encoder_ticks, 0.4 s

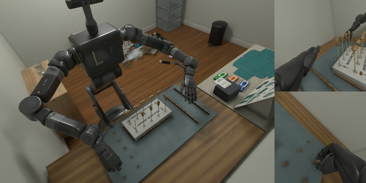R joints 82 52 -95 86 -119 45 -141, 588 -285 57, 0 0 -100, 99 14 0, 9, tips 15 33 125, 24 57 126, 6 58 126, -10 40 66, -22 39 60. L joints 33 52 -26 91 101 -53 -20, 519 240 116, 3 -55 -84, -81 47 -34, 29, tips 56 -104 74, 27 -143 97, 4 -153 102, -18 -145 97, -40 -123 85. Torso joints 303. Base. Camera 929 -308 878, -59 35 -72, 60 80 -10
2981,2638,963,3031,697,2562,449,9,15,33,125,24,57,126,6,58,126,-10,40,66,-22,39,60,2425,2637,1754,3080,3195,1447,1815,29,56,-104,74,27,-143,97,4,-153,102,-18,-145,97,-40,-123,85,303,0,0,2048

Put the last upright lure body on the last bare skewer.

2985,2639,965,3034,700,2567,448,0,16,47,120,22,50,123,6,51,122,-10,40,62,-20,39,55,2425,2637,1754,3080,3195,1447,1815,29,56,-104,75,27,-143,97,4,-153,102,-18,-145,98,-40,-123,86,303,0,0,2048
